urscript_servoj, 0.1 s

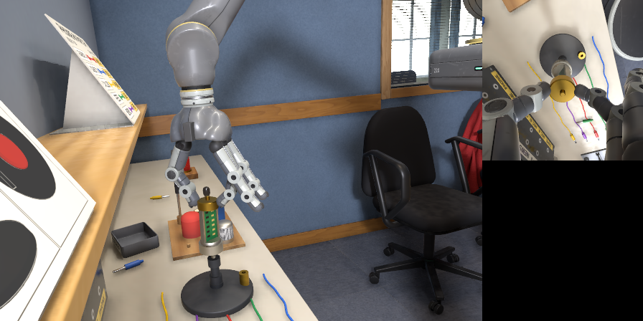R joints 12 50 19 95 -36 44 -156, 642 24 216, 1 -1 -100, -97 26 -1, 33, tips 0 -29 175, 30 102 174, 0 27 177, -30 102 174. Torso joints 935. Base. Camera 587 651 430, -2 -97 -23, -100 4 -8
servoj([0.2011, 0.8799, 0.3286, 1.6608, -0.6256, 0.7745, -2.7256])
rq_move(200)
set_thumb([0.000, -0.029, 0.175])
set_index([0.030, 0.102, 0.174])
set_middle([0.000, 0.027, 0.177])
set_ring([-0.030, 0.102, 0.174])
set_torso([0.935])
set_base([0.000, 0.000, 0.0000])

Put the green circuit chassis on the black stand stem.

servoj([0.2083, 0.8814, 0.3354, 1.6573, -0.6198, 0.7841, -2.7353])
rq_move(224)
set_thumb([0.000, 0.004, 0.160])
set_index([0.030, 0.108, 0.170])
set_middle([0.000, -0.022, 0.151])
set_ring([-0.030, 0.108, 0.170])
set_base([0.000, 0.000, 0.0004])
